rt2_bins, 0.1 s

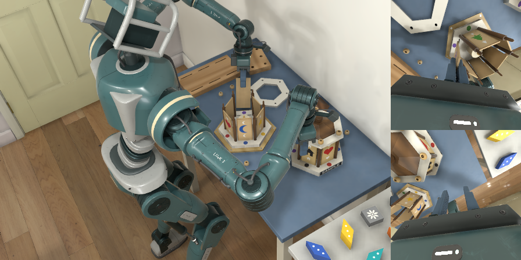R 340 -412 242, 0 0 -100, -42 -91 0, 36. L 424 6 148, -22 -21 -95, -55 -78 29, 4. Base. Camera -323 -1111 1413, 28 61 -74, 84 -53 -12

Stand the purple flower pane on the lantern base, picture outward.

0 128 128 128 128 128 128 171 128 127 123 128 128 128 255 128 128 128
